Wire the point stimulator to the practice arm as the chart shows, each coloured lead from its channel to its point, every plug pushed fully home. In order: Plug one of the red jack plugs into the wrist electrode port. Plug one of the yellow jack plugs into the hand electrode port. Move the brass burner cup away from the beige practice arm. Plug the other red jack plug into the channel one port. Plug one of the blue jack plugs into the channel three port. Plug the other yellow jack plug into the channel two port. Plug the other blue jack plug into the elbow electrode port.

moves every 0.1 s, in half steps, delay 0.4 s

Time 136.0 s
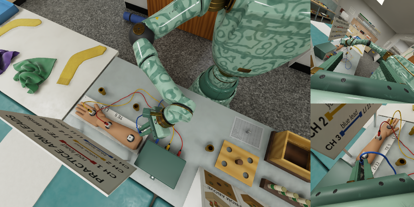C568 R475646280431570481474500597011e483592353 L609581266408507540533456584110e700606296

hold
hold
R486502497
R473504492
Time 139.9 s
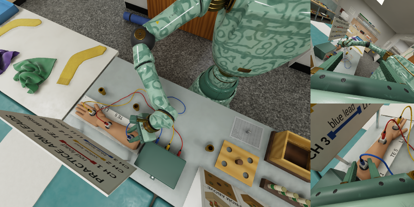C568 R462657278429567480473500596032e483597354 L609581266408507540533456584110e700606296

R521472506
R534454513
R543440521
R547426532
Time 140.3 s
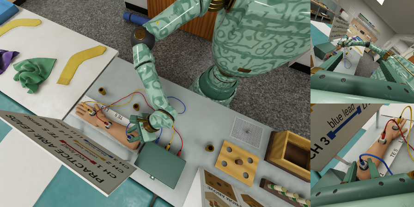C568 R462657278429567480473500596032e483597354 L609581266408507540533456584110e700606296

R547418542
R545416550
R545414552e487458516
R541420551
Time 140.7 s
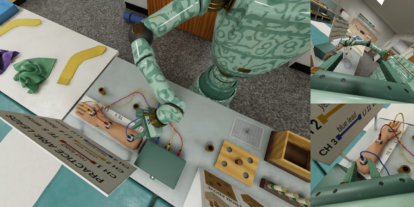C568 R470646281429567480473500596032e481594356 L609581266408507540533456584110e700606296

R536428546
R526446534
R518464522502502500500
R508482512
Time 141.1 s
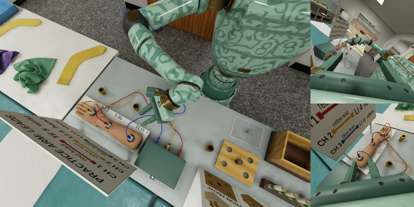C568 R480628291429567479472501596032e478587361 L609581266408507540533456584110e700606296

hold
hold
hold
hold
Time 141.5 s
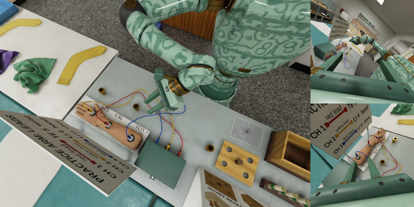C568 R485618297429567479473501596032e477580362 L609581266408507540533456584110e700606296

hold
hold
hold
hold
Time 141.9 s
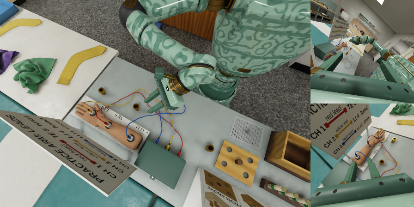C568 R485618297429568480473500596032e477579362 L609581266408507540533456584110e700606296

hold
hold
hold
hold
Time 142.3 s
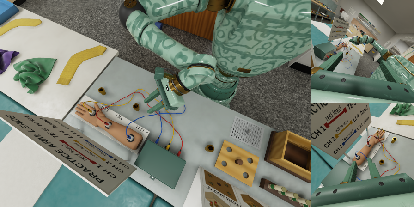C568 R485618297429568480473500596032e477579362 L609581266408507540533456584110e700606296

done
